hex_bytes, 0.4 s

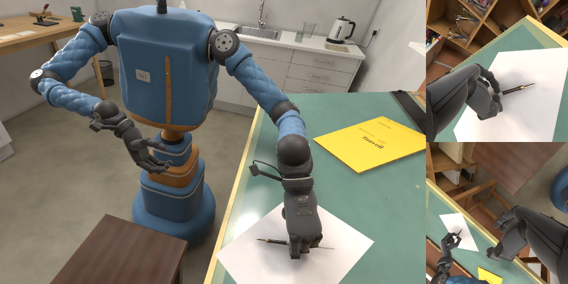R -111 456 497, 94 -10 -33, 4 98 -18, 50, tips 17 13 123, 27 80 125, 6 80 124, -16 80 121. L 225 492 267, 23 97 -7, 2 7 100, 0, tips 17 -35 107, 24 -53 109, 6 -45 64, -13 -42 57. Camera 1464, 5 61 79, 100 -8 0

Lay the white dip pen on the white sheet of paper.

7FF80080180080080079E8008008008008008008008008008008008007FC7F48957E486D81DFEA800800800800800800800800800800800800
